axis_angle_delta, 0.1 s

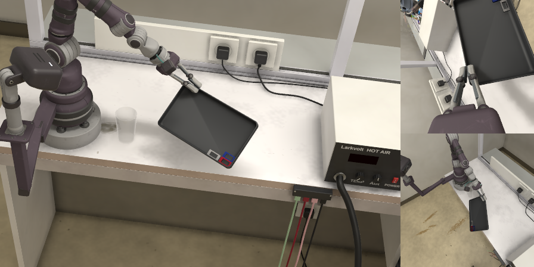R 320 0 956, 73 7 -68, -45 -70 -55, 2. Camera 391 -1244 1962, -2 73 -68, 99 10 7

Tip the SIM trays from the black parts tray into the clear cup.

position: -0.7 -0.4 1.6; rotation: 0.31 0.14 -0.94 10.6; gripper: 0.0
